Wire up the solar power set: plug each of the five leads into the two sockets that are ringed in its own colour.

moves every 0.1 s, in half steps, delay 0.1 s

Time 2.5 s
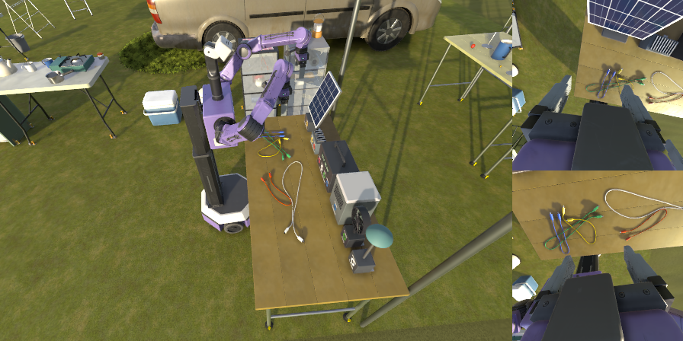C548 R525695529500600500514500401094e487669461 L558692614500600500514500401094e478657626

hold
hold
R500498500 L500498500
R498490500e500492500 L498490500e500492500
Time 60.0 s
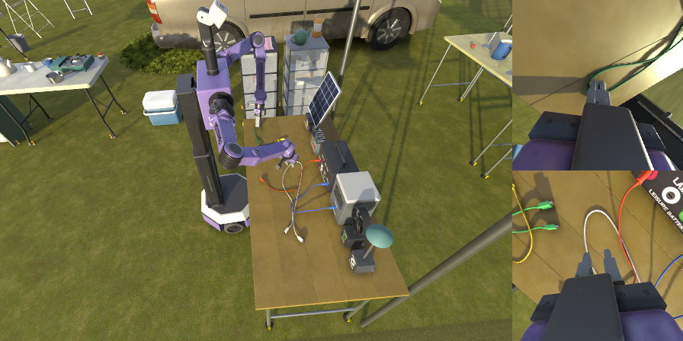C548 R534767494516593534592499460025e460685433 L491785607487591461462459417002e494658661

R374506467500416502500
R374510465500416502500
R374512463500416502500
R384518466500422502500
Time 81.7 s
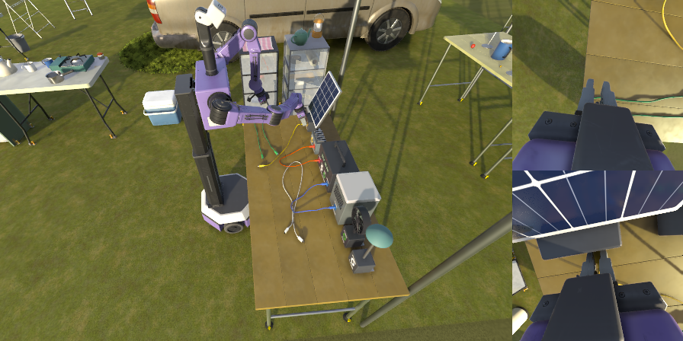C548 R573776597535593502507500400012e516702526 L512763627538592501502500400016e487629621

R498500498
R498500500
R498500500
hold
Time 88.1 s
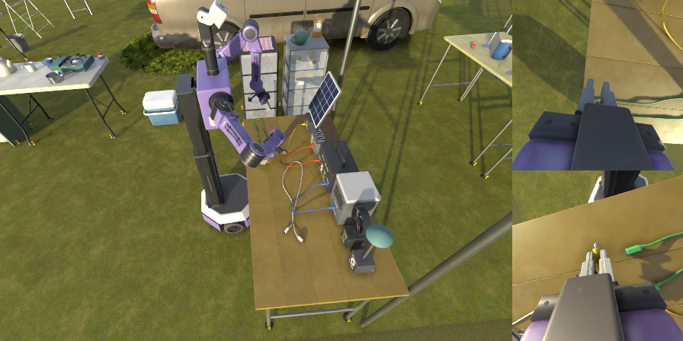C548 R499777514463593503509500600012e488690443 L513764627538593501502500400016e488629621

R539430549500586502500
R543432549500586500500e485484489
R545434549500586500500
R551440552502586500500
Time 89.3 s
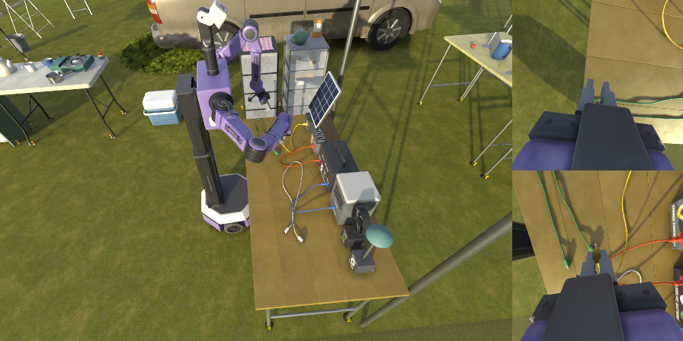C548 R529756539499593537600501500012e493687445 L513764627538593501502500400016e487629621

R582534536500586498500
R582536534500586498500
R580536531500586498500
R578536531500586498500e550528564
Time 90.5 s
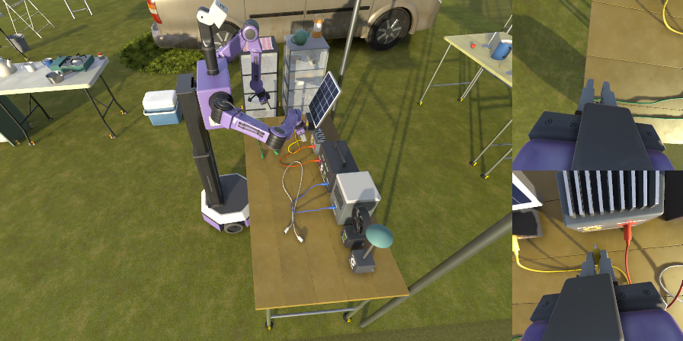C548 R568775555537593504509500400012e516699480 L513764627538593501502500400016e488629621

hold
R502502500500500500500
hold
hold
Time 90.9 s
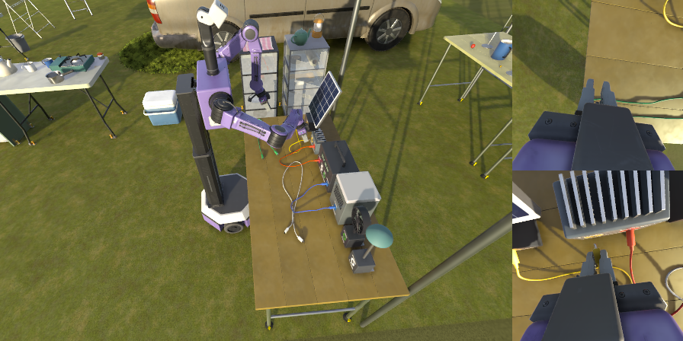C548 R570776556538593503507500400012e517700481 L513764627538593501502500400016e488629621

R508500501
R516498503
R524498504
R524498504
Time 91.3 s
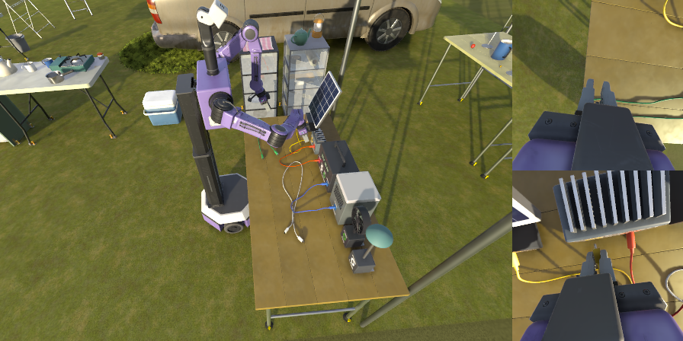C548 R572776556537593503507500400012e517700482 L513764627538593501502500400016e488629621

R524500502500500498500
R524500502
R530500500500500496500e501508510
R538500501
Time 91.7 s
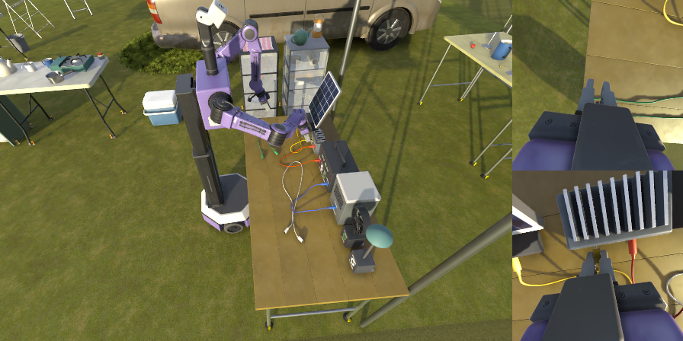C548 R574776556536593503508500400012e518700484 L512763627538592501502500400016e488629621

R546500501
R550500501 L508504503
R542500501
R532500500501502492500
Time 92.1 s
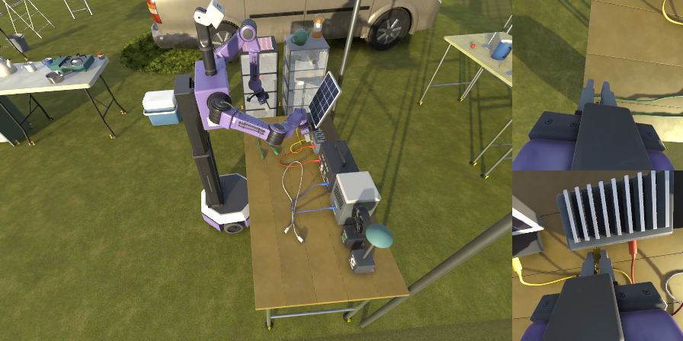C548 R574776556534594503508500400012e518700486 L511763627539592501502500400016e487629621

R522500499
R512500499
R512500499
R512500499
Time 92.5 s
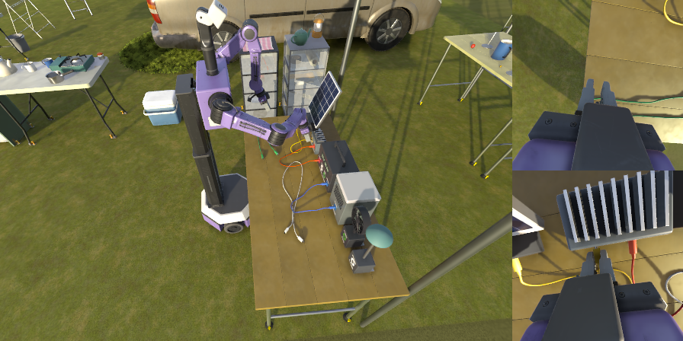C548 R574776556535594502507500400012e518700485 L512764627538593501502500400016e487629621

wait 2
L504502500
hold
R518500501500500494500
R522502501
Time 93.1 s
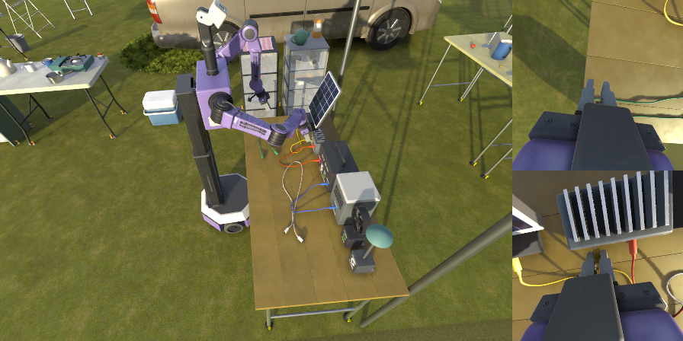C548 R574776556536593503507500400012e518699484 L512764627538593501502500400016e488629621

R530502502
R540500503
R548500503e501506512
R554502504501500492500
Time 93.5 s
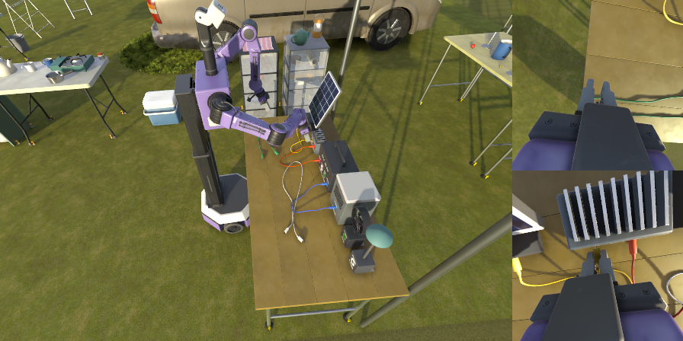C548 R574776556536593502507500400012e518700485 L512763627538592501502500400016e488629621

R556504504503500482500
R556506504504500474500 L512506503
R554504504503500480500
R554500504500500494500
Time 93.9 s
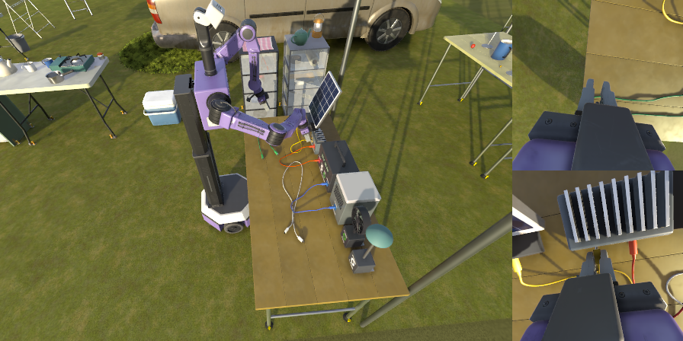C548 R574776557537593503508500400012e517701485 L511763626539592501502500400016e487629621

R554498504500500504500
R554498504500500504500
R554500504503500492500
R552502504503500482500
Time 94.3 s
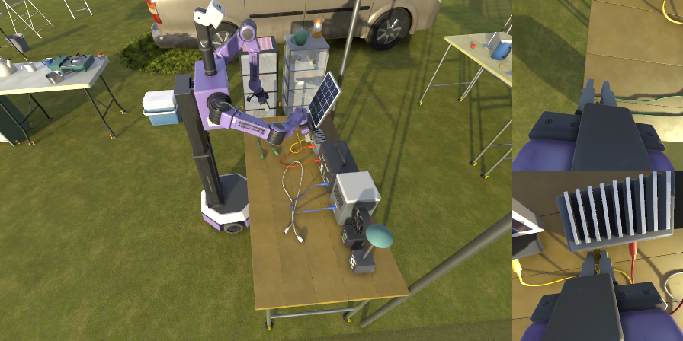C548 R574776557531595501508499400012e518700487 L511763626539592501502500400016e487629621

R542502503
R532502502503500486500
R522500501503502490500 L514506503
R514500501
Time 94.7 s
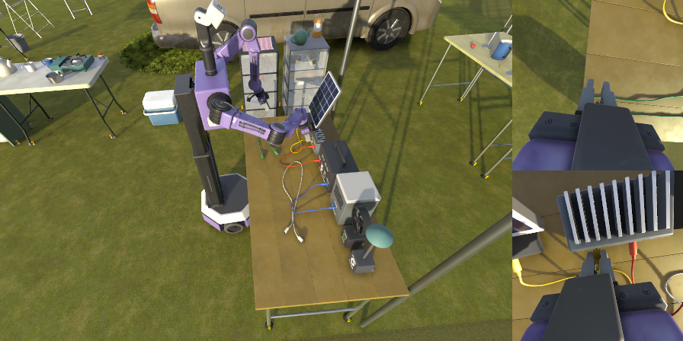C548 R574776557534594502508499400012e518699485 L512763627538592501502500400016e487629621

Re495506492
R514500503
hold
hold
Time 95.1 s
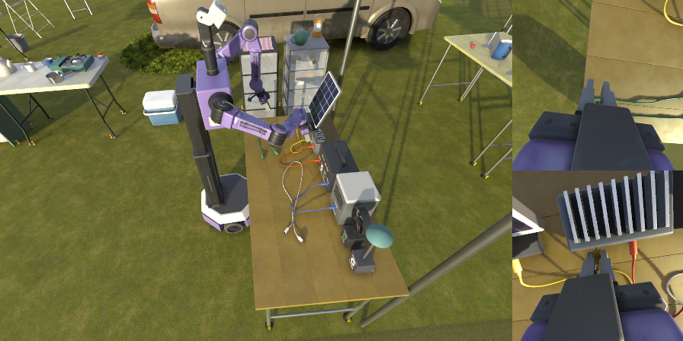C548 R574776557536593502507500400012e518700484 L512763627538593501502500400016e488629621

hold
R518500501
R522500501500500494500
R532502502
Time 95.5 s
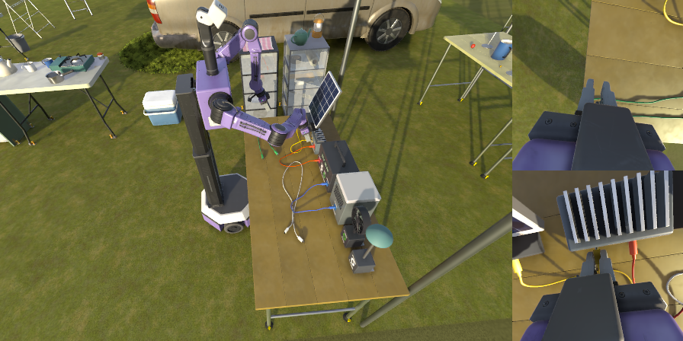C548 R574776557536593502507500400012e518700484 L512763627538593501502500400016e488629621

R542502503
R550502503
R558502504501500492500
R560504504503500482500
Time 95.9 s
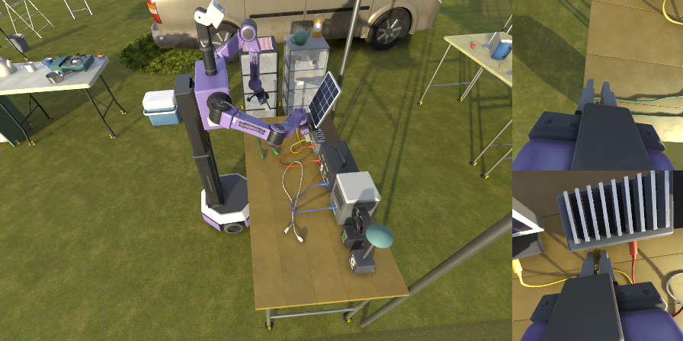C548 R574776557535594502507500400012e518700486 L511763626539592501502500400016e487629621

R560506504504500476500
R560504504503500480500
R514512503500500504500 B500500500
hold
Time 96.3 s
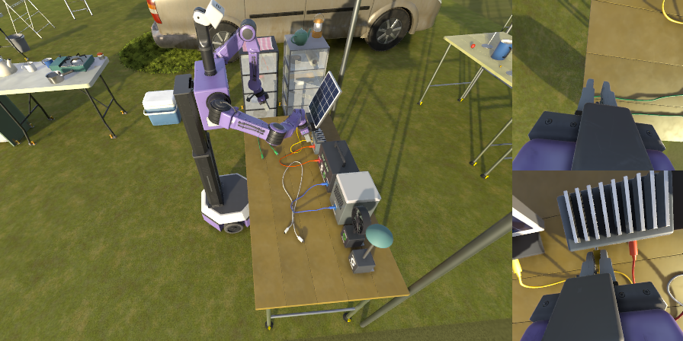C548 R574776557538592502507500400012e518700486 L511763626539592501502500400016e487629621

hold
hold
hold
R514510503
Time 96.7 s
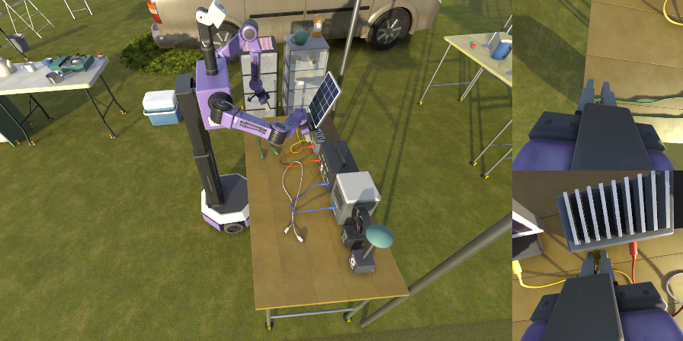C548 R574776557535594502507499400012e518699486 L512763627538592501502500400016e488629621

R512510503
R510508501
R508508501
R506506500
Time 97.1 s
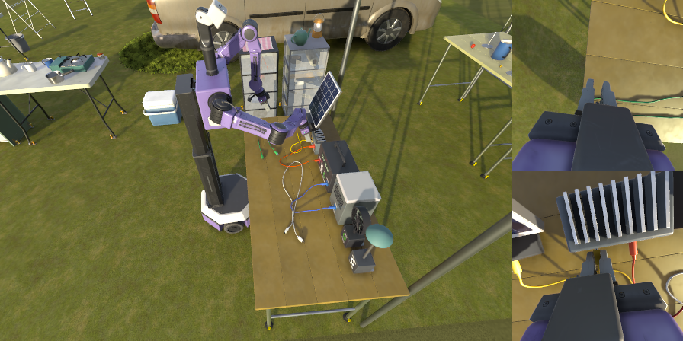C548 R574776557535594502507499400012e518699485 L512763627538592501502500400016e487629621

R506506498500498498500
R504506498502498496500
R506506498
R508504499
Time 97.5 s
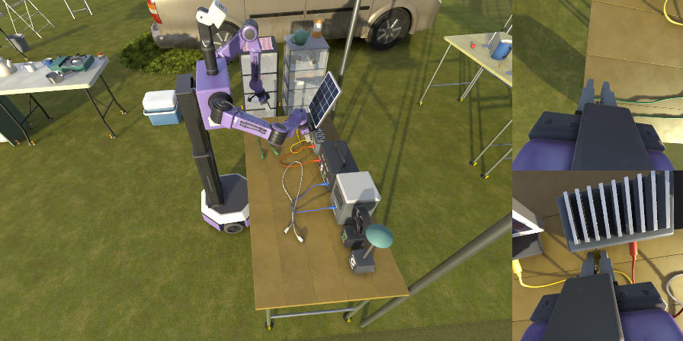C548 R574776557536593503508500400012e518699485 L512764627538593501502500400016e487629621

R512504499
R516504499498500498500
R518504497
hold
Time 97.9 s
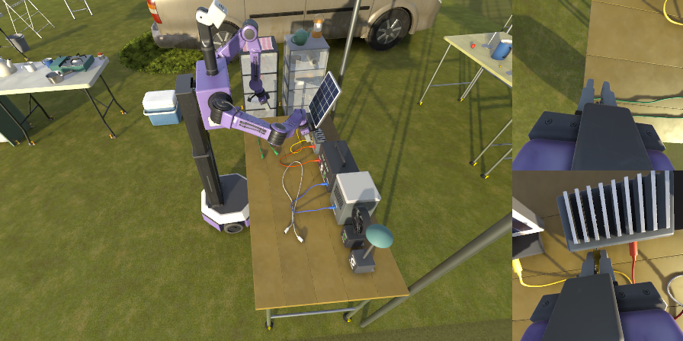C548 R574776556536593503508501400012e518699484 L512763627538592501502500400016e487629621

hold
R510506499500500500500
R502506498500500504500e498506500
R502506496
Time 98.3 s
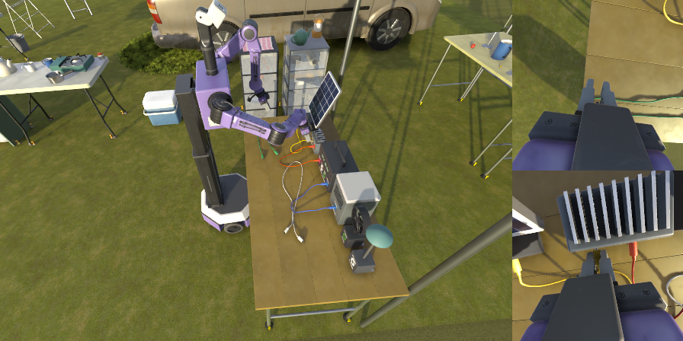C548 R574776556535593503508500400012e518699485 L512763627538593501502500400016e487629621

R504506494
R508506495
R510504495
R510502497
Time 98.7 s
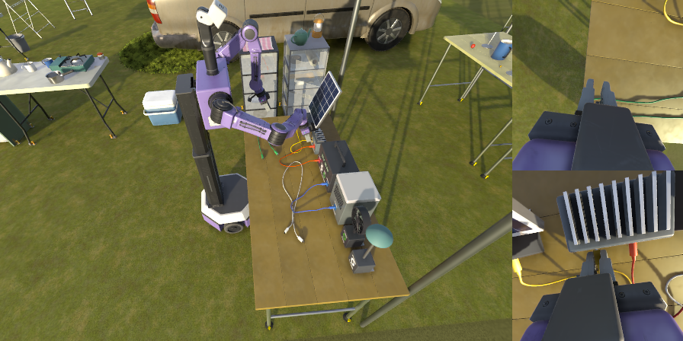C548 R574776556534594503509500400012e518699484 L512764627538593501502500400016e488629621

R512502499
R512504501
R512508503500502498500
R510510501
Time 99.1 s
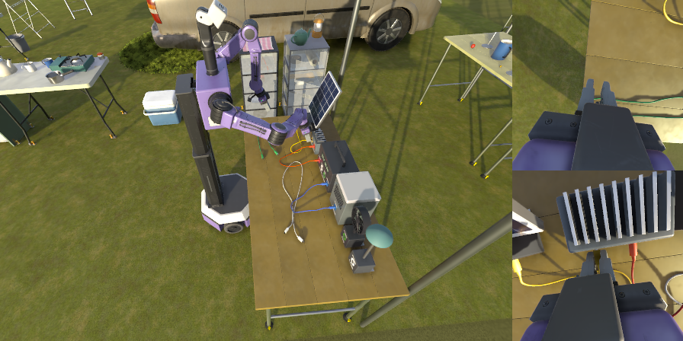C548 R574776556534594503508500400012e518699485 L512763627538593501502500400016e487629621

R510512497
R512510495
R512508495
R516508497
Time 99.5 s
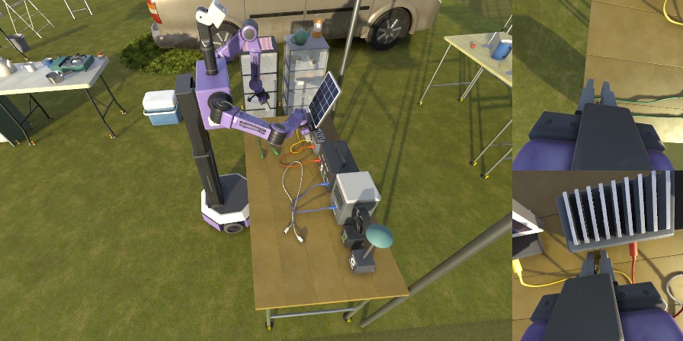C548 R574776556534594503508501400012e518699485 L512763627538592501502500400016e488629621

R520506497
hold
hold
hold
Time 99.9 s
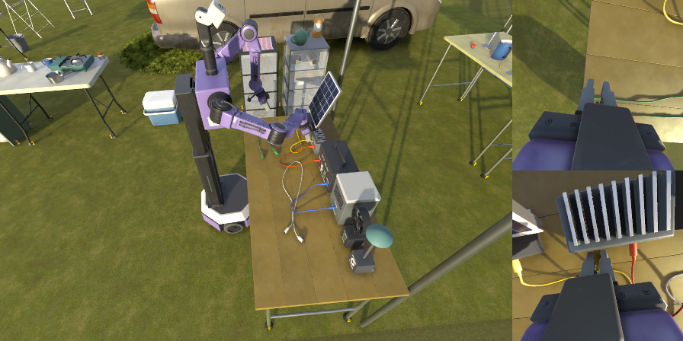C548 R574776556533594503508500400012e518699485 L512763627538592501502500400016e487629621

R508508497
R498508496500500498500
R496506496
hold
hold
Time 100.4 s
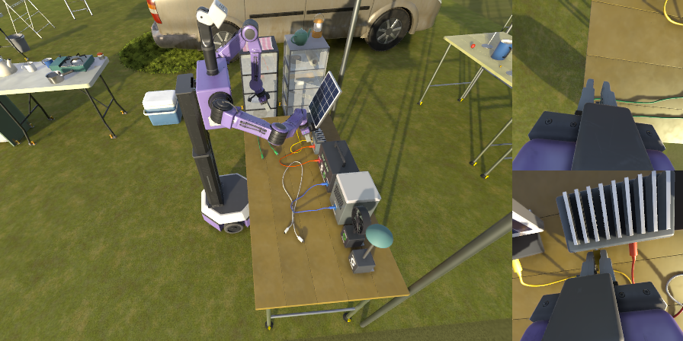C548 R574776556535594503508501400012e518698484 L513764627538593501502500400016e488629621

hold
R500502498
R502500500
R504496500
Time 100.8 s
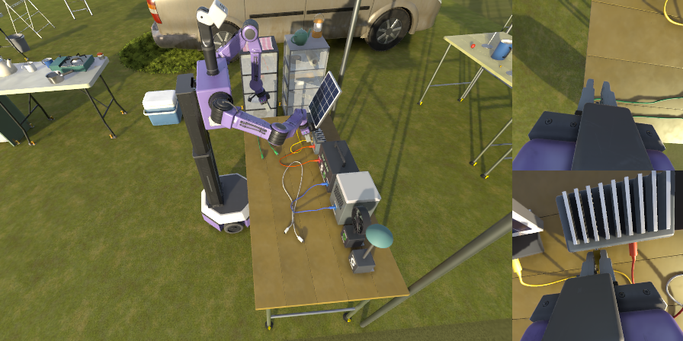C548 R574776556535594504508501400012e518699484 L513764627538593501502500400016e487629621

R504494498
R504494500
R506492500e500504502
R506494500
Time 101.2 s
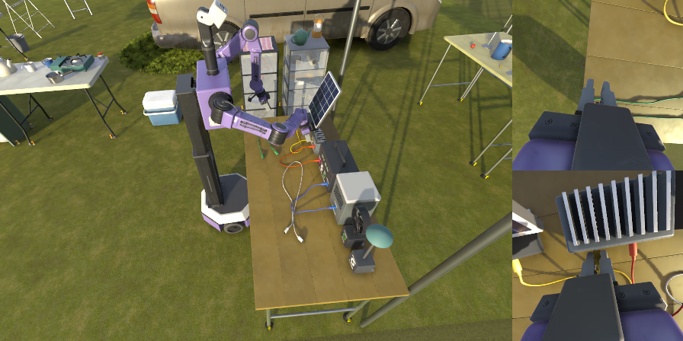C548 R574776556533594503508501400012e518698485 L513764627538593501502500400016e487629621

R508496501500500498500
R510498501
R514500499
hold
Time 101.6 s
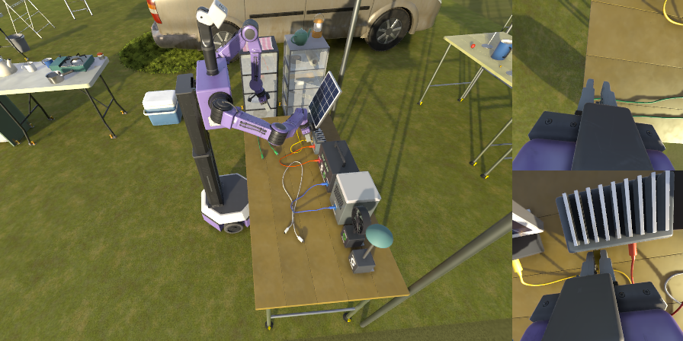C548 R574776556533595503508500400012e518699485 L512764627538593501502500400016e487629621

hold
hold
R520502499500500494500
R528502498501500492500
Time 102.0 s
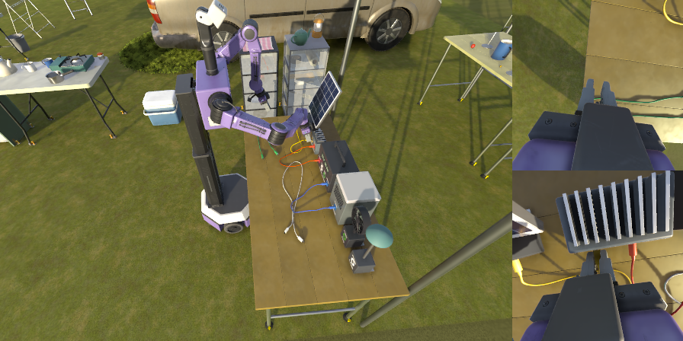C548 R574776556532595503508501400012e518699485 L512763627538593501502500400016e487629621

R534502498499500490500
R542500499499502490500
R546500497501502488500
R550498497
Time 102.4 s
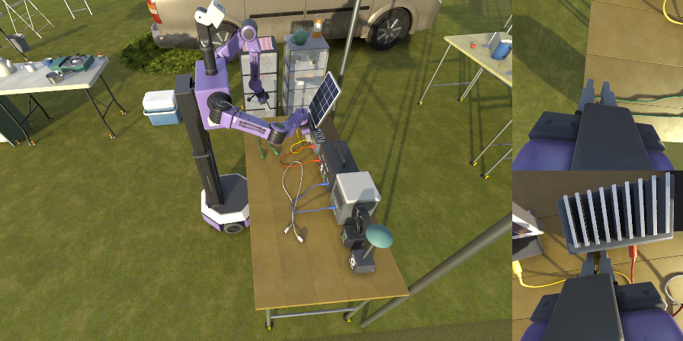C548 R575776556533594503508500400012e518699486 L511763627538592501502500400016e487629621

R548498495501500486500
R540496497
R528498496499502492500
R518500499500502496500
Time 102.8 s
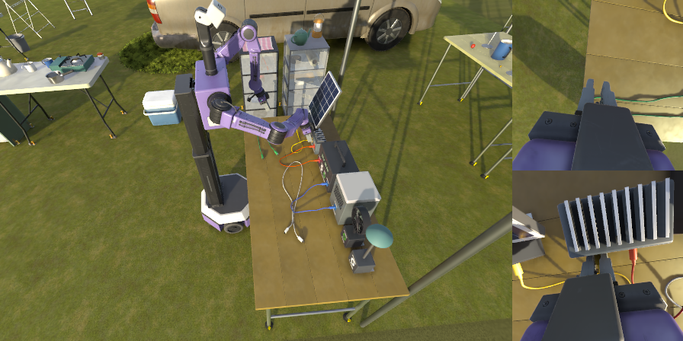C548 R576776556534594503508500400012e518699486 L511763627538592501502500400016e487629621

R506500498500500498500e498504496
R498502500500500500500e496506494
R496502500
hold
